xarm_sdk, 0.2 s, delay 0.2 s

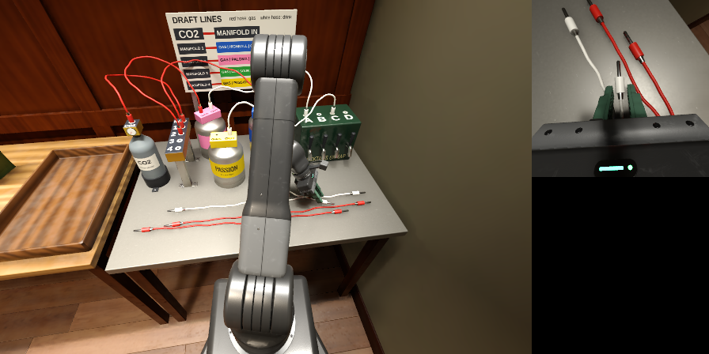R 461 -231 30, -19 -54 -82, -94 33 0, 20. Base. Head -2 45. Camera -87 -4 697, 71 -3 -71, -4 -100 0
arm.set_servo_cartesian([461.4, -231.1, 29.7, 179.8, -35.0, -109.4])
arm.set_gripper_position(156)
base.move(0.0, 0.0, 0.0)
head.move(-2.5, 45.0)

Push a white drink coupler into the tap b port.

arm.set_servo_cartesian([459.2, -240.1, 15.3, 179.9, -35.0, -109.9])
base.move(0.0, 0.1, 0.0)
